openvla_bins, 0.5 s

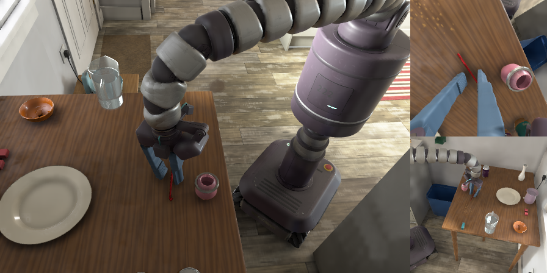R -78 111 804, 6 69 72, 94 21 -27, 34. Camera 702, 6 -66 -75

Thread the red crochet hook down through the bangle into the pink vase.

127 135 135 128 128 128 74
